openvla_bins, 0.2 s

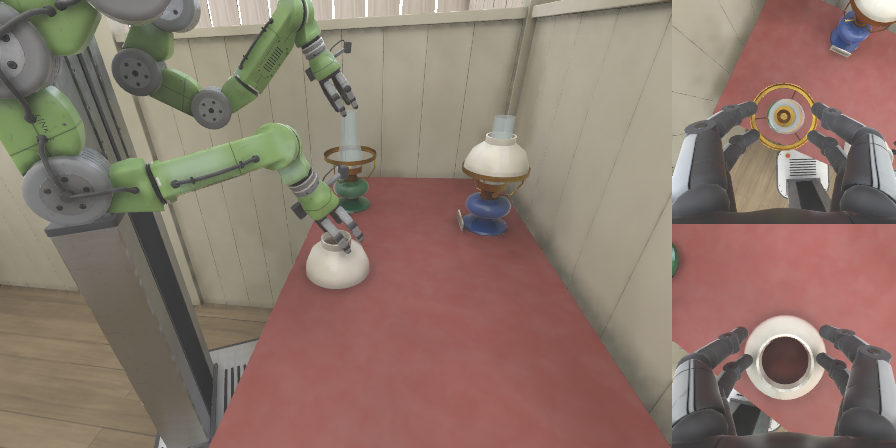R 13 20 746, 47 63 62, 47 41 -78, 78, tips 19 -47 147, 18 47 146, -18 47 147, -18 -47 147. L 25 -331 925, 49 71 51, 23 46 -86, 59, tips 19 38 146, 18 -37 146, -18 -37 146, -18 37 146. Base. Camera 1277, -5 -87 -49

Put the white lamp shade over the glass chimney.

128 128 128 128 128 128 159 128 128 128 128 128 128 128 128 128 128 128 128 120 109 138 125 115 124 120 128 128 128 128 128 128 128 128 128 128 128 128 128 128 128
